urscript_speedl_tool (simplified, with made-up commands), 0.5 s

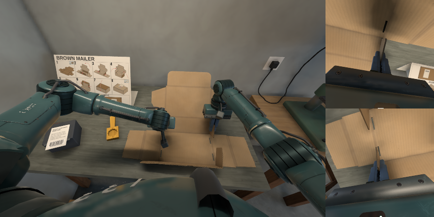R 236 527 380, -2 97 -24, -100 0 7, 4. L -1 522 404, 4 82 57, -100 0 8, 2. Base. Head 15 46. Camera 588, 0 72 70, 100 0 0

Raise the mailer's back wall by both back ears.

right: speedl(in_tool([0.001, 0.000, 0.000, 0.00, 0.00, 0.00]), a=5)
right: rq_move(254)
left: speedl(in_tool([0.001, 0.000, 0.000, 0.00, -0.02, -0.01]), a=5)
left: rq_move(217)
set_base([0.000, 0.000, 0.000])
set_head([0.00, 0.00])
